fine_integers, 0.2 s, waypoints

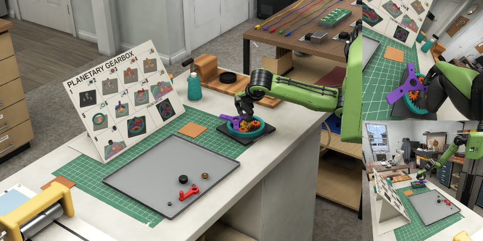R 442 -401 72, -4 -7 -100, 60 -80 3, 6, tips 18 32 107, 18 61 108, 7 45 63, -10 43 55. Base. Camera 153 1208 1060, 26 -82 -52, -96 -27 -6
44169,-40094,7190,29307,9779,-914,595,1767,3184,10685,1802,6077,10827,661,4480,6268,-1007,4322,5538,0,0,0

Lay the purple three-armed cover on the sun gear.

42778,-42192,7227,29997,7588,-964,0,1719,4618,10043,2189,4317,9589,662,4434,6293,-1006,4326,5531,-1,-1,-3
